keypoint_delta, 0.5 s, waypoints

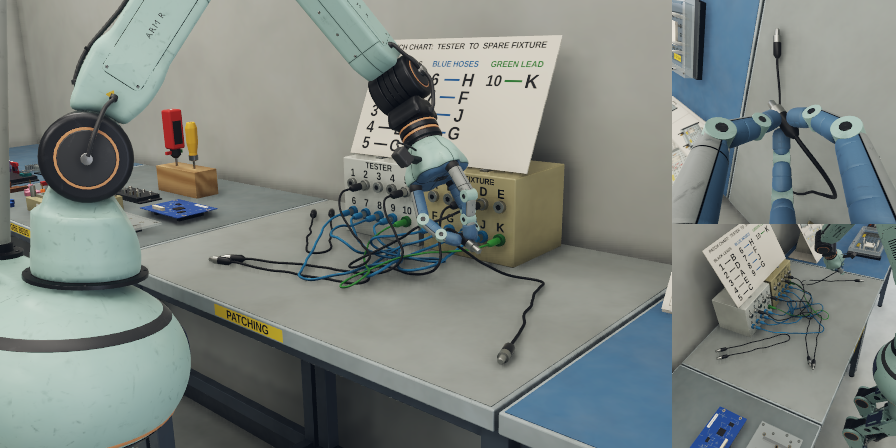R 171 287 986, 30 80 -51, -36 60 72, 9, tips 0 -12 146, 12 5 145, -13 4 145. Base. Camera 415, -1 26 97, 100 4 0

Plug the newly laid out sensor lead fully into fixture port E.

R480484503561512601554499577t500500500i488498494m512498494 B500500500
